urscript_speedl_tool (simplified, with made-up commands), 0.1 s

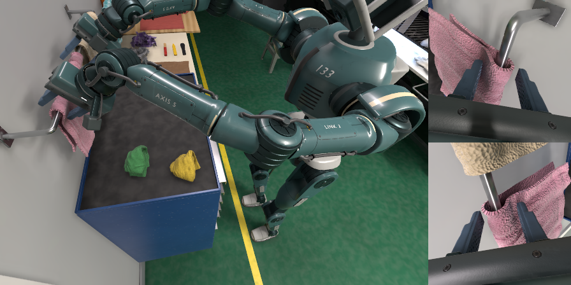R -370 350 545, -75 55 -35, 56 82 10, 49. L -332 346 360, -83 56 7, -56 -82 -12, 49. Base. Camera 1639, 3 79 62, 100 -4 0

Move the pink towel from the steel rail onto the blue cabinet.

right: speedl(in_tool([0.000, 0.000, 0.000, 0.00, 0.00, 0.00]), a=5)
right: rq_move(149)
left: speedl(in_tool([0.000, 0.000, 0.000, 0.00, 0.00, 0.00]), a=5)
left: rq_move(149)
set_base([0.000, 0.000, 0.00])
